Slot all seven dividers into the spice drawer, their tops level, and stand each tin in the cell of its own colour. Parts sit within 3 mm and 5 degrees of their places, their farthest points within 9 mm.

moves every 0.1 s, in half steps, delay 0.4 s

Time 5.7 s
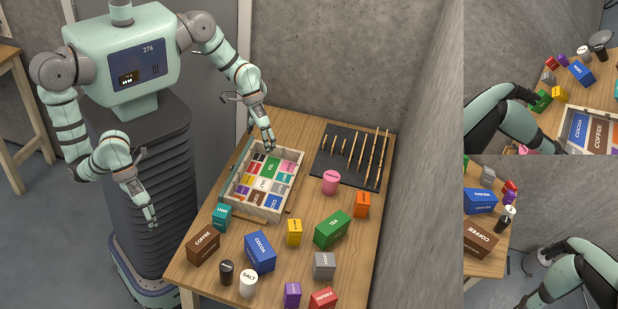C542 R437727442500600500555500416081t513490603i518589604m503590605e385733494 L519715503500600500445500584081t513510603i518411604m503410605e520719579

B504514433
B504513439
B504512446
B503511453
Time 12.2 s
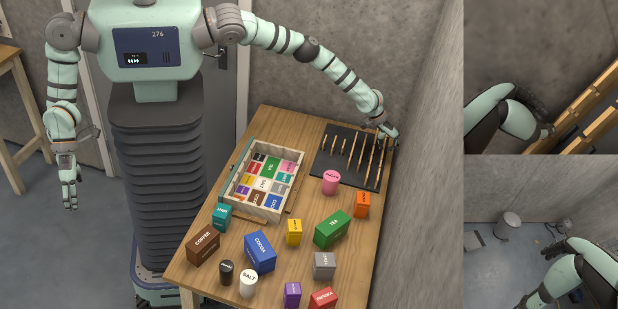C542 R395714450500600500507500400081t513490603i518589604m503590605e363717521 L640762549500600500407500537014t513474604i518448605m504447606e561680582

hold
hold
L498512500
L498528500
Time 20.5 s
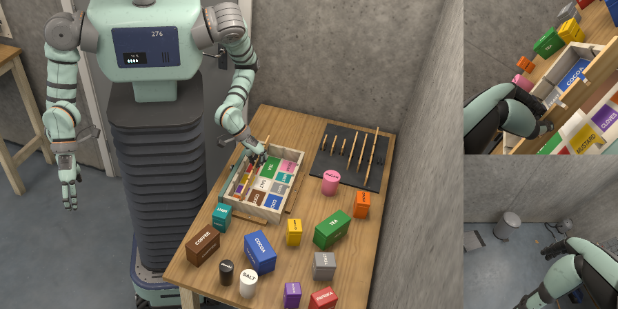C542 R395714450500600500507500400081t513490603i518589604m503590605e363717521 L521760525507600503408505540002t513469605i518455605m504455605e514708605

hold
hold
L500494498499500504500
L500492498499500508500
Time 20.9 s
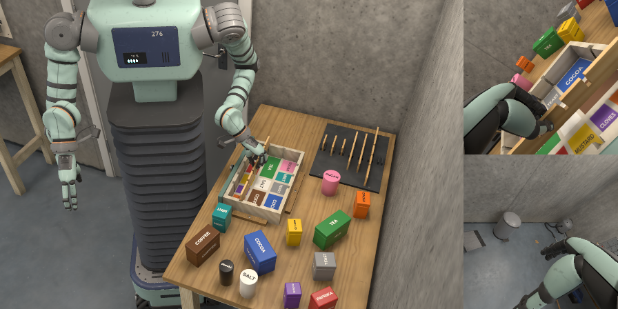C542 R395714450500600500507500400081t513490603i518589604m503590605e363717521 L521761525507600502408506539002t513469605i518455605m504455605e515708606

L500494498501500506500
L498498500
L500500500
L502500500
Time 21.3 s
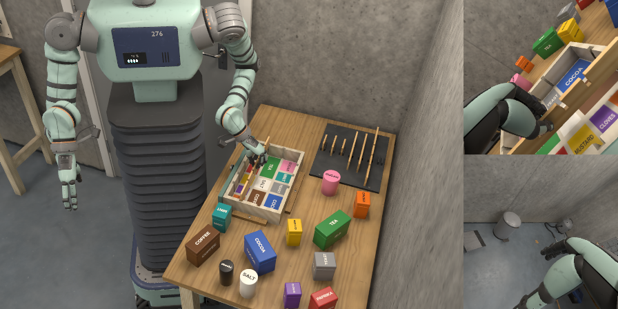C542 R395714450500600500507500400081t513490603i518589604m503590605e363717521 L521760525505600501408504539002t513469605i518455605m504455605e515708606

hold
L498498502
L498500502498500500500
L500500502496500503500
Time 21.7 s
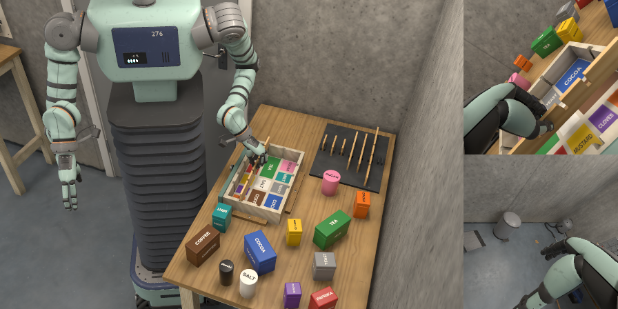C542 R395714450500600500507500400081t513490603i518589604m503590605e363717521 L521760524503600502408502539002t513469605i518455605m504455605e515708606

hold
hold
hold
L500508500
L500518500
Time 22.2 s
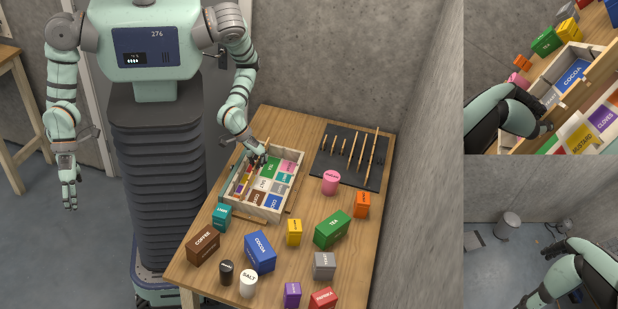C542 R395714450500600500507500400081t513490603i518589604m503590605e363717521 L521761525502600500408502539002t513469605i518455605m504455605e515708606

L500520500
L500520500
L500520502
L500520502e509502494
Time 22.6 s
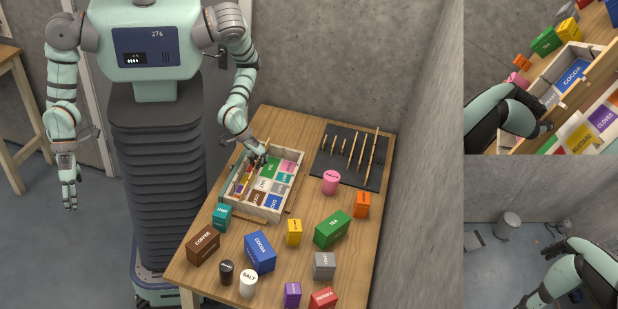C542 R395714450500600500507500400081t513490603i518589604m503590605e363717521 L521762525502600500408502539002t513469605i518455605m504455605e516707606

L500520500e511502492
L500518500
L500510502t501490497m500503500
hold
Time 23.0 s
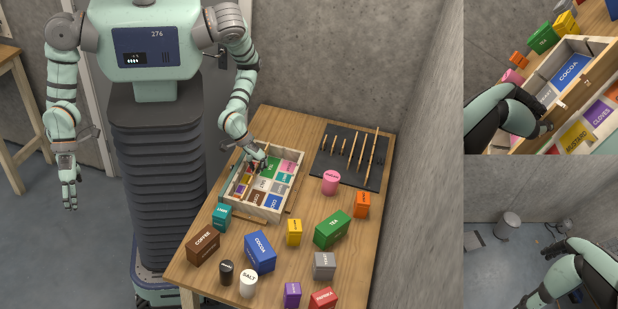C542 R395714450500600500507500400081t513490603i518589604m503590605e363717521 L521767525502600500408502539002t513469605i518455605m504455605e516708605

hold
hold
L500498500t501493498i500505499m500502499
Lt500497499i500502499m500501499
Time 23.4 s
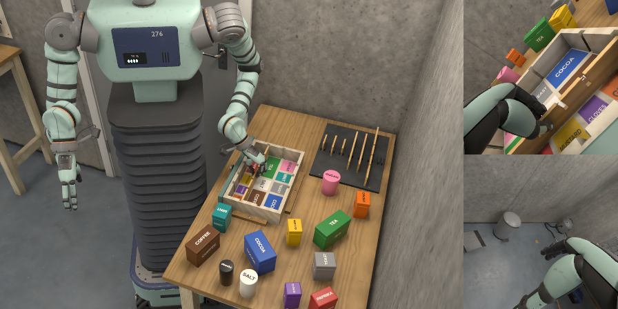C542 R395714450500600500507500400081t513490603i518589604m503590605e363717521 L521771525502600500408502539002t513469605i518455605m504455605e518708604

L500496500t500501500i500499500m500499500
L500494500t500501500m500499500
L500476500t500502500i500498500m500498500
L502456502t500502500i500498500m500497500
L519438505t500505500i500495500m500494500e507484517
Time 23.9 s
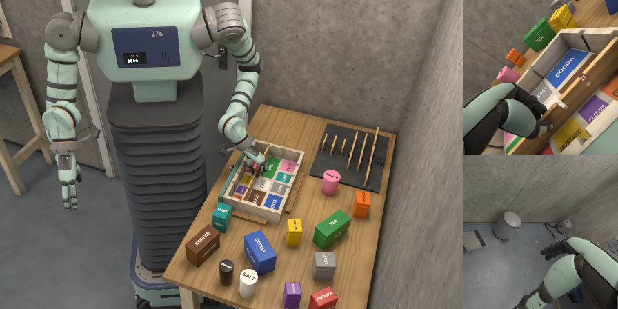C542 R395714450500600500507500400081t513490603i518589604m503590605e363717521 L521771525502600500408502539002t513469605i518454606m504454606e518708604

L540428510t500503500e522476521
L568448518t500501500e543462526
L591472524500500500500e561448525
L601486525m500500499e566440522
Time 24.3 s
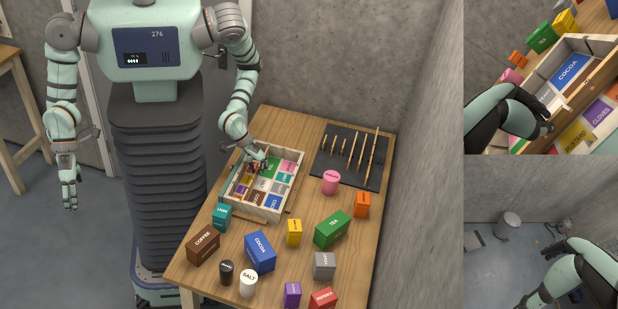C542 R395714450500600500507500400081t513490603i518589604m503590605e363717521 L521766525502600500408502539007t513471605i518452606m504452606e517708606

L603496526e561438517
L603498526500498500500e556438511
L601496525e552438508
L601496525e547440503
